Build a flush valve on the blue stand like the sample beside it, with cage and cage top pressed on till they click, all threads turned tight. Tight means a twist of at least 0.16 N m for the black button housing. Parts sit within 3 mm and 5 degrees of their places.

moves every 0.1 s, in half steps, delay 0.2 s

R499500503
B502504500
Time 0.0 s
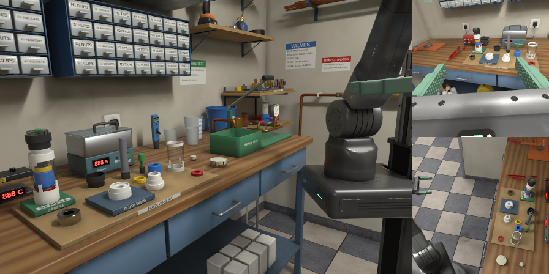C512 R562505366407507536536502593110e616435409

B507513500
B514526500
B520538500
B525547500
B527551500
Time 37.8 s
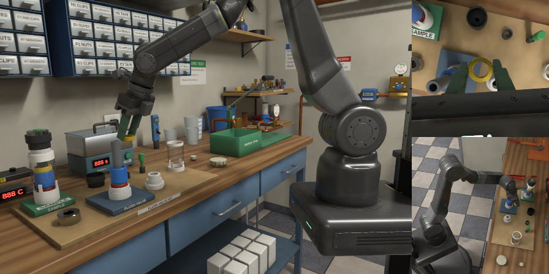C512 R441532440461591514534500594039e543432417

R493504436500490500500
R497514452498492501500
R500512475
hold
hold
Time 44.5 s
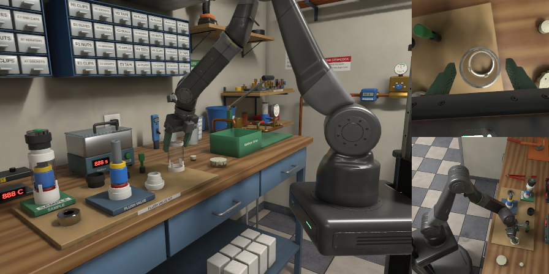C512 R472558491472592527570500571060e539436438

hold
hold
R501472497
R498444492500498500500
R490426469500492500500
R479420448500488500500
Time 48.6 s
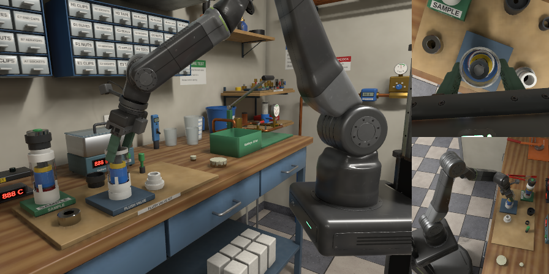C512 R441548425462592510525500597057e535437412

R503524501
R503530501
R503530501
hold
hold
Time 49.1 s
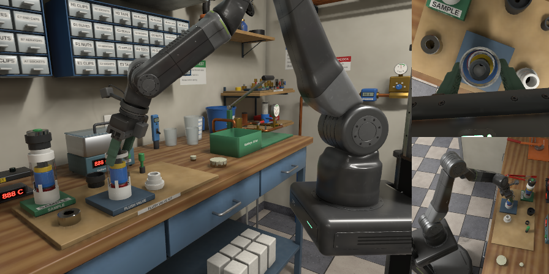C512 R441549425460591510525500597057e534437411

R503518501
R503506501498500496515
R503502501
hold
hold
hold
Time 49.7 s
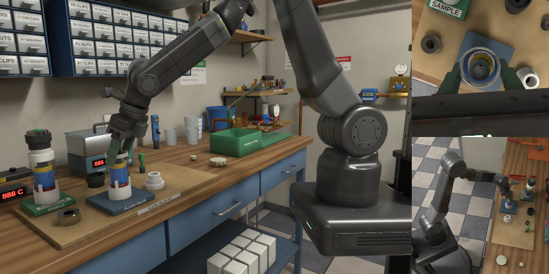C512 R441549425461591510525500597058e535437411

hold
hold
hold
R503474501
R501450502
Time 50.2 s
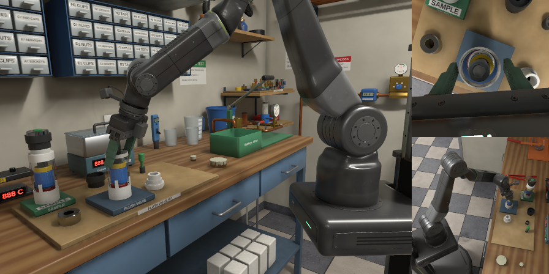C512 R441550425462592510525500597072e534437412

R498436505499502498500
R492438511
R479458525498504492500
R466484539496506488500
R451512553494506485500
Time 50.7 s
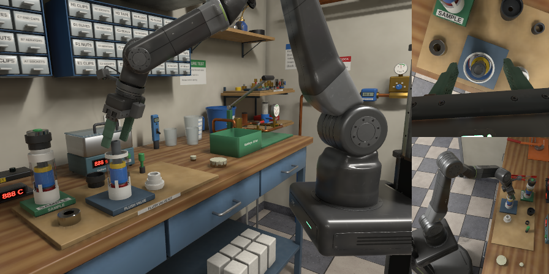C512 R438536429466594509527500596072e538435413

R446532561493508483508
R445544563494508480500
R446550561494508480500
R449556557493510483500
R454560554493510483500
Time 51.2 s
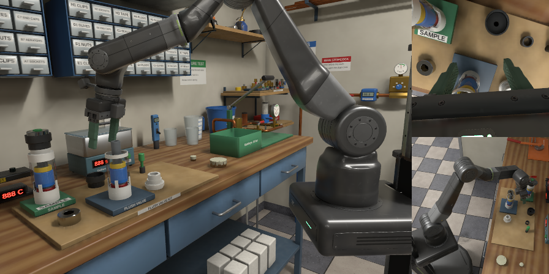C512 R424545443482598506534501594078e517449421

R457562550495508482500
R461562546495508482500
R470550537495506487500
R479534525496504493500
R491514512498502496500
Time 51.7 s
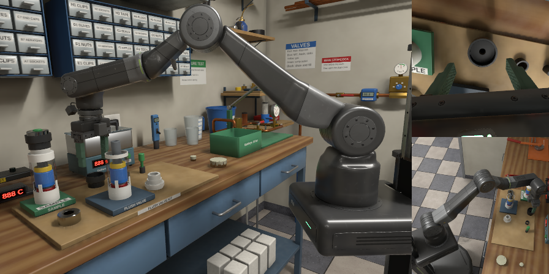C512 R412561457498600501541500591080e497473429

hold
hold
hold
hold
hold
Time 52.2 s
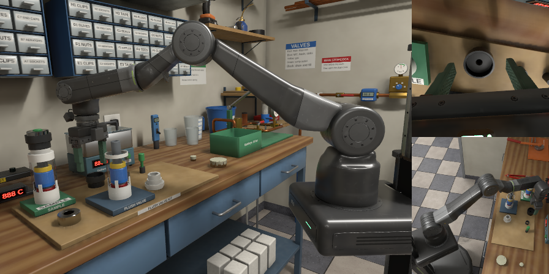C512 R411563458500600500542500591080e495477430

hold
R501498497
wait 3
R511520494
R517538489
R513544491
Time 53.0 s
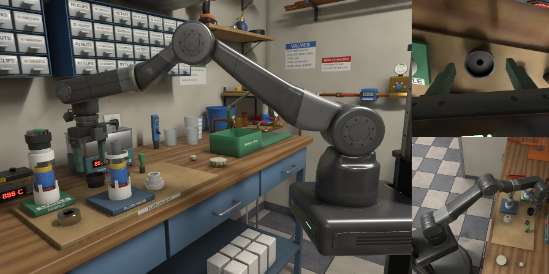C512 R411565458500600500542500591080e495477430

R505538497
R502524499
hold
hold
R504496498500500500469
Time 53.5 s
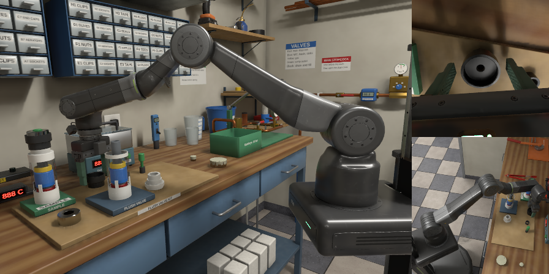C512 R412573456500600500542500591080e494479430

hold
R502498499
hold
hold
hold
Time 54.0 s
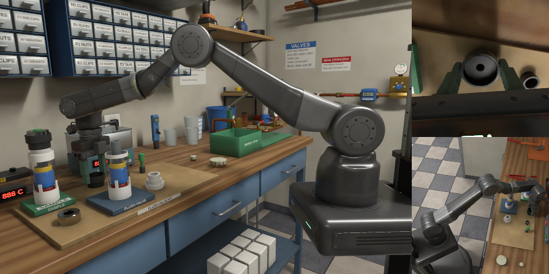C512 R413573456500600500542500591057e494479430

hold
R503498501500500500490
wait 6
R504472498
R512446498
R536434494
R560436488
R582444483500502500500
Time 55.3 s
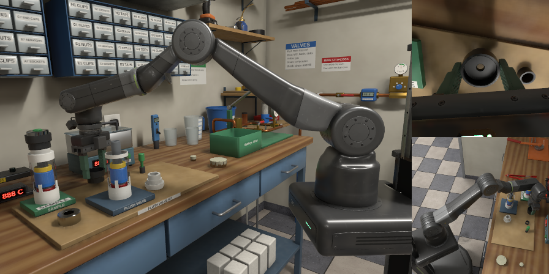C512 R414566456500600500542500591057e498472429

R597456482
R604472483
R606486482
R603504481
R599514481500502500500
